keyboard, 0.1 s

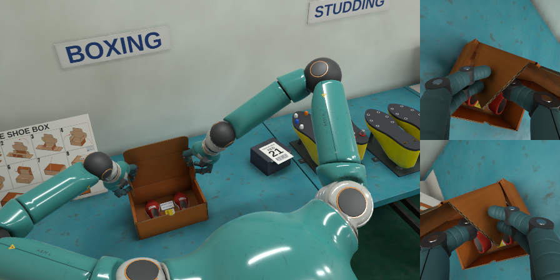R -99 768 906, -43 80 41, 86 51 -10, 6, tips 0 -13 143, 12 6 143, -12 16 146. L -301 769 839, 8 80 59, 62 -50 60, 6, tips 0 12 143, 12 -7 143, -12 -15 145. Base. Camera 949, -3 59 80, 100 6 0

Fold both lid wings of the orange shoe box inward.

R> d3 f8 s5 i2 q2 j1 x6 thumb 0 3 0 index 0 -2 0 middle 0 -2 0 L> d1 f8 s6 i3 e2 j1 x6 thumb 0 -1 0 index 0 1 0
